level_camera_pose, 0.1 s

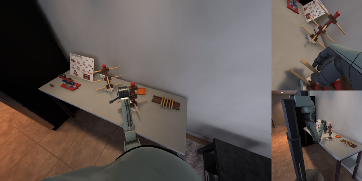R -115 639 504, 12 99 6, -39 -1 92, 19, tips 20 37 149, 30 75 150, 8 75 150, -13 51 69. Base. Head 23 46. Camera 798, 0 72 70, 100 0 0
R471660376512599506461499592019t500500500i500500500m500500500r500500500 B500500500 E500500

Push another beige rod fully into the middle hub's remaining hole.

R471659376512599506461499592024t500497500i500502500m500502500r500497508
